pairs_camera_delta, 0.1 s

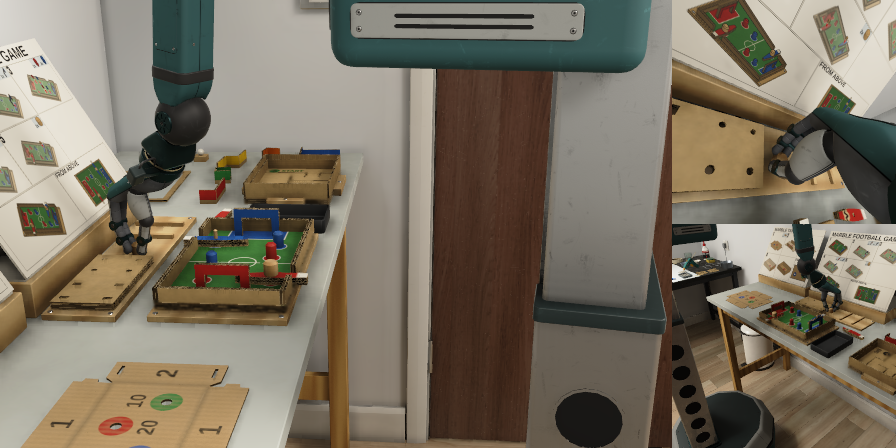R -307 32 1242, 2 94 33, -80 -19 57, 10, tips 16 33 124, 23 55 125, 6 61 125. Base. Camera 463, -2 -94 -33

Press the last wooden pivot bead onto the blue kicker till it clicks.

position x=+0 y=-4 z=+0 rotation rx=-0.1 ry=-0.1 rz=+0.0 grip=-10 thumb thumb_x=+0 thumb_y=+9 thumb_z=-3 index index_x=-1 index_y=-2 index_z=-1 middle middle_x=+0 middle_y=-7 middle_z=-3 | base forward=+0 left=+0 turn_left=+0.0
